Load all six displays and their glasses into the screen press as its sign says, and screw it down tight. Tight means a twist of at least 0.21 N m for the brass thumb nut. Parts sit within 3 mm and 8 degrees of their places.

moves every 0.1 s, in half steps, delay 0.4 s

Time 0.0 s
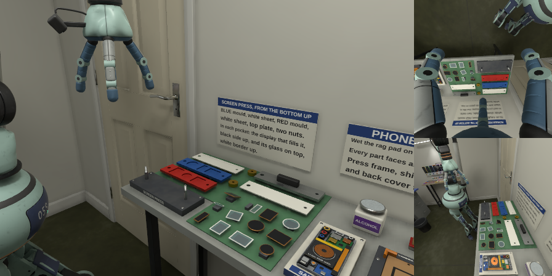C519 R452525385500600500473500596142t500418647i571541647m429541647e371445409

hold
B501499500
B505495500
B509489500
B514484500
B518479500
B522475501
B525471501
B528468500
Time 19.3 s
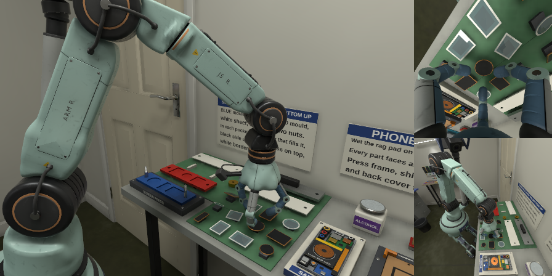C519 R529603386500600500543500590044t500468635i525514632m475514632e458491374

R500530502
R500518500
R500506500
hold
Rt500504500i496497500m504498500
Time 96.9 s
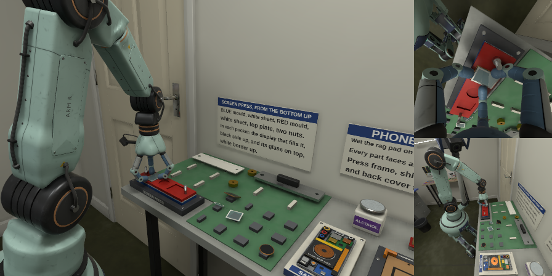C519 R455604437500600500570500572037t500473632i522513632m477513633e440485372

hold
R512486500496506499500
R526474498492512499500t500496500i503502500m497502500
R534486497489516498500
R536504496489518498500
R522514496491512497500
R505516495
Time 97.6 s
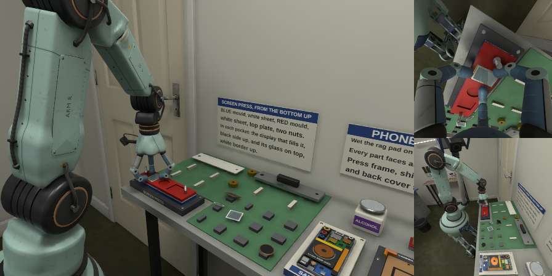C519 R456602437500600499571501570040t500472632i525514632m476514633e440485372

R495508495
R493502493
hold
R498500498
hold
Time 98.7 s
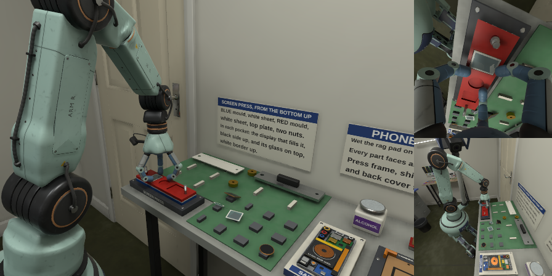C519 R462603435501600491578504562048t500468632i527516633m473516633e442485376

R587484411502532498500
R590490408502534498500t500502500m501499499
R591494410502532498500m501500500
R590498408502532498500
R590500408502534498500
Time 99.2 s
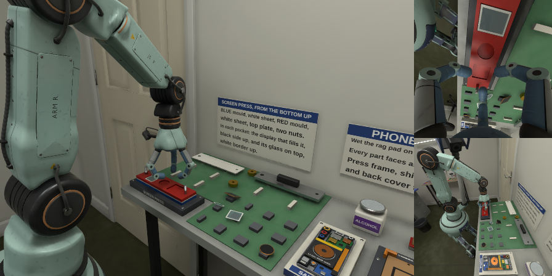C519 R475595422501600493587503549042t500471632i525515633m475514633e436483365

R592502408501534496500
R591504410501532496500
R591508410502532498500
R589514411500532500500
R583522415500530500500
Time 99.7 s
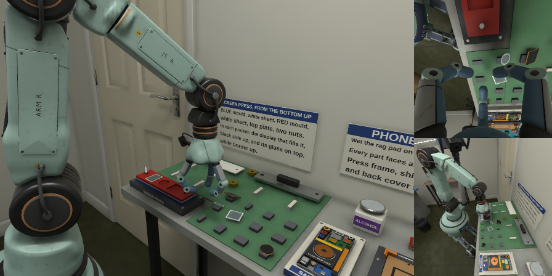C519 R497594400499600497597501522039t500473632i524514632m477514633e434483368

R575528425500526498500
R552534449500518498500
R528534473500510498500
R511522490
R502508498
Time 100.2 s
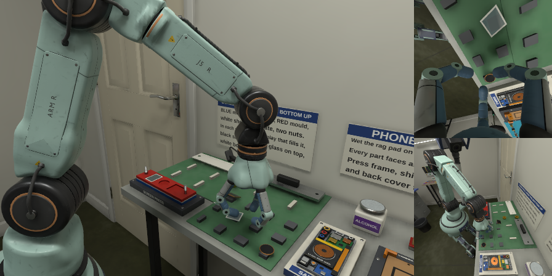C519 R524596374499600500599501489038t500473632i524514632m477514633e450487371

hold
hold
R500520502
R502538502
R502540502
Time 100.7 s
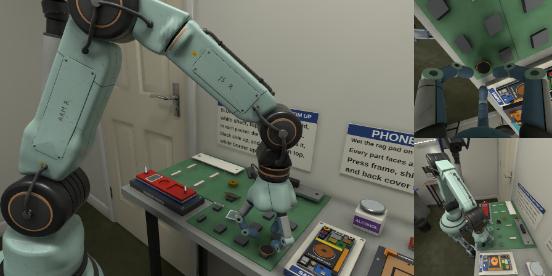C519 R531603366500600500598500480038t500473632i524514632m477514633e459491370

R500532502
R500516500
hold
R500500500
Rt500504500i496497500m504497500
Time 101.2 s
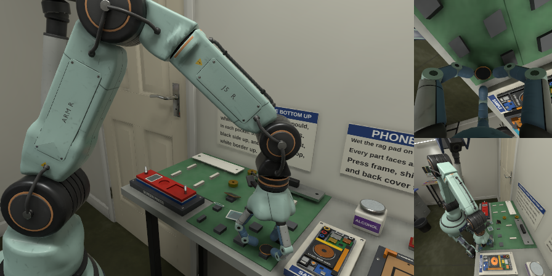C519 R531609366500600500598500480038t500473632i524514632m477514633e463492370

hold
Rt500504500i496498500m504497500
Rt500503500i496498500m504497500
Rt500503500i496498500m504497500
Rt500503500i496498500m504497500
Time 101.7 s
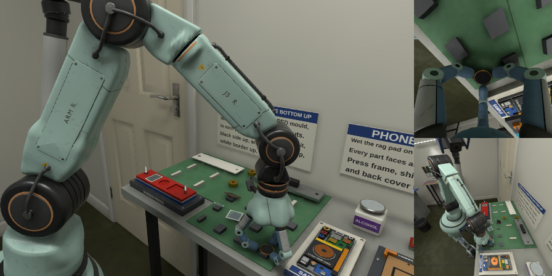C519 R531611366500600500598500480034t500475632i522513633m479513633e464493370

Rt500500499i498499498m502499498
Rt500501498i497498497m504498497
hold
Rt500501499m503499498
Ri497499499
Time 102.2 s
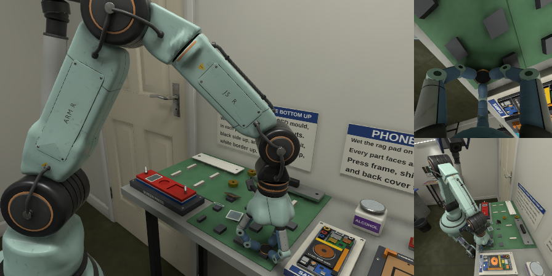C519 R531611366500600500598500480026t500479633i518510633m482510633e464493370

hold
hold
R497478505
R488456512
R461440537
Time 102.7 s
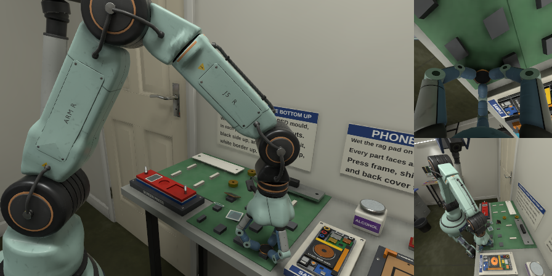C519 R531611366500600500598500480026t500478632i518510632m483510632e464493370

R433438562
R416452581
R405468590
R402482595
R400492597
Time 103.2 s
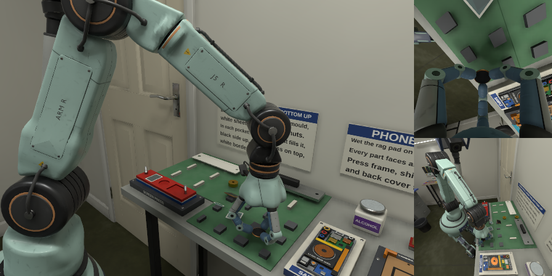C519 R527603370500600500598500481026t500478632i518510632m483510632e456489371

R402498595502502502500
R402500597
R402502597
R402506595
R402510593
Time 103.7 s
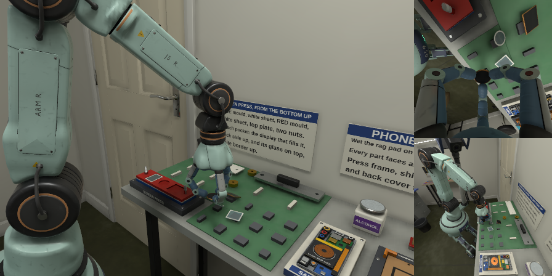C519 R500595397501600499598499480026t500478632i518510632m483510632e435483368

R411512587i497498498m502498499
R436516565
R458520541
R479514518503500504500
hold
